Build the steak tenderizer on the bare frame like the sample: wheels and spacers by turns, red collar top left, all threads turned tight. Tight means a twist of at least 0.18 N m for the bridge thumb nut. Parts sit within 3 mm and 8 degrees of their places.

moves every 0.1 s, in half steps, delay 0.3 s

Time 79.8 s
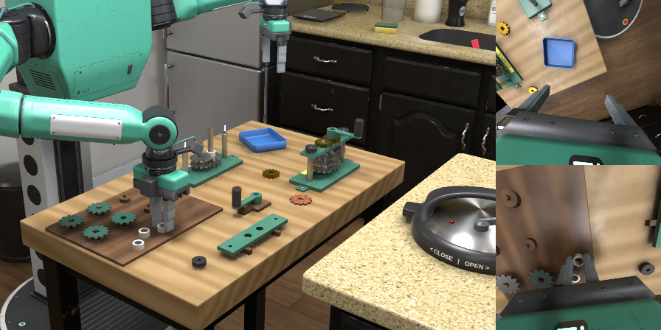C523 R460670560500600500580500440021e368600551 L521625711500600499469500595110e520581803

R511442572e528472501
R517444589500500500500
R520448597
R519450599
R516458602
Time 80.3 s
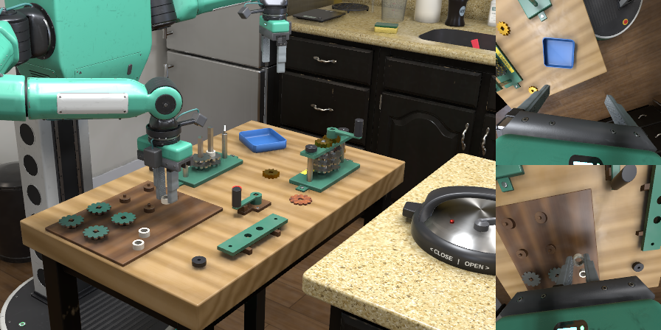C523 R462657571500600500580500440021e370595550 L521625711500600500469500595110e520581803

R517460605
R518464605
R521466604
R520470606e578478526
R518474607
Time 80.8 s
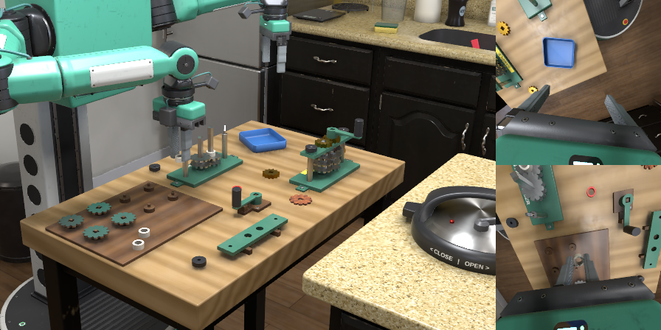C523 R467645598500600500580500440021e384591553 L521625711500600499469500595110e520582803

R518480607
R517490603
R513502582
R508514558
R502520531
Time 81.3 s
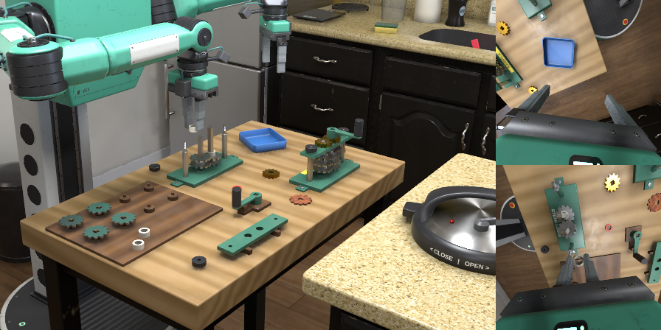C523 R473638626500600500580500440021e404586560 L521625711500600500469500595110e520581803

R500520511
R497514501
R498508499
hold
hold
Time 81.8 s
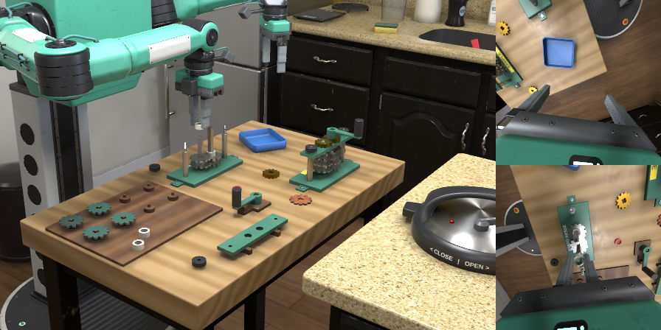C523 R475643637500600500580500440021e415587566 L521625711500600499469500595110e520581803

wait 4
R496500498
hold
hold
R496498498
hold
hold
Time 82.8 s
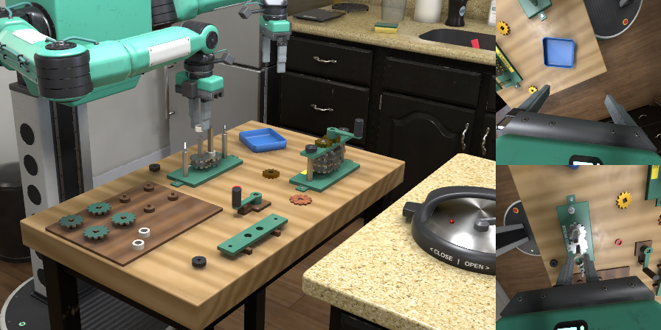C523 R475644637500600500580500440021e415588566 L521625711500600499469501595110e520581803

R497506501
R500516500
R500520500
R498520499
R498522499
R497528501
R497542501
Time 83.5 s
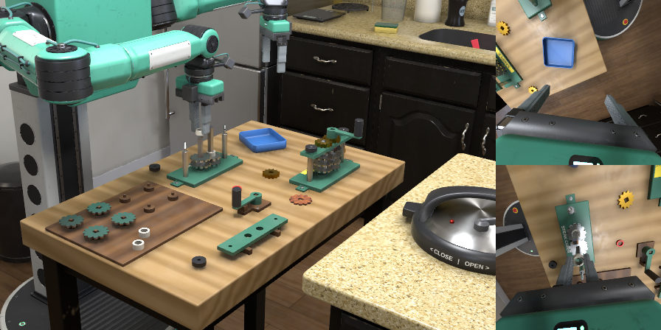C523 R475646637500600500580500440021e415590566 L521625711500600499469501595110e520581803

R498552499
R498546499
R498530499
R496512498
R496504500
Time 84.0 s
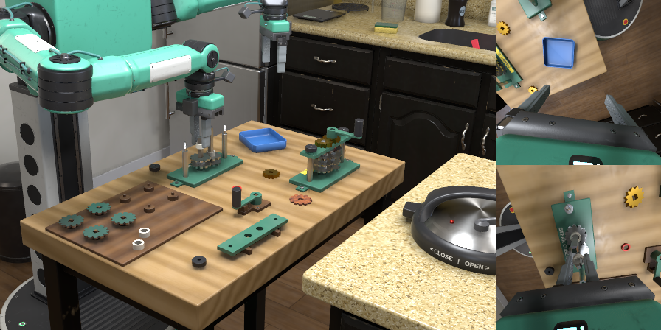C523 R475656637500600500580500440021e415595566 L521625711500600499469501595110e520581803

hold
hold
R498498499500500500510
hold
R498496499
